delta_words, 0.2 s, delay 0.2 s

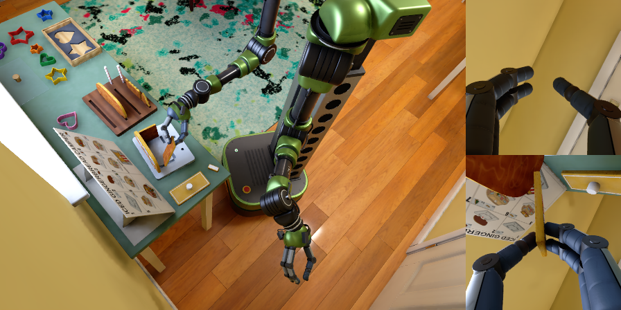R -157 1011 597, -16 35 -92, 88 47 3, 3, tips 0 -12 144, 12 8 146, -12 8 146. L 267 958 115, 7 36 -93, 91 36 21, 24, tips 0 21 145, 12 -20 147, -12 -20 147. Base. Camera 1927, 6 88 47, 100 -7 0

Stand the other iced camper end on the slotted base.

R right 10 down 30 near 26 tipaway 1 cw 10 tipright 5 close 3t500508497i500492497m500491496 L right 0 tipaway 0 close 1t500500500i500500500m500500500 B500500500
